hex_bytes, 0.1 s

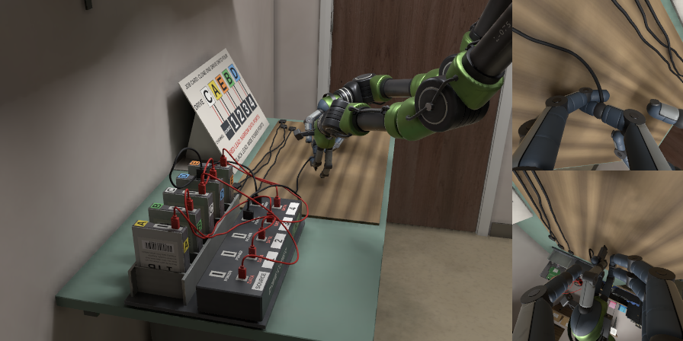R 169 601 1454, -39 66 -65, 89 46 -7, 45, tips 0 -31 145, 12 31 146, -12 30 147. L 155 639 1407, -14 92 36, -15 -38 91, 0, tips 0 -15 128, 12 6 133, -12 -42 146. Base. Camera 690, -1 43 90, 100 2 0

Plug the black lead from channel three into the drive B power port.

800800800800800800A4D800800800800800800800800800800800800800800800E0D8008D786580073C853800800800800800800
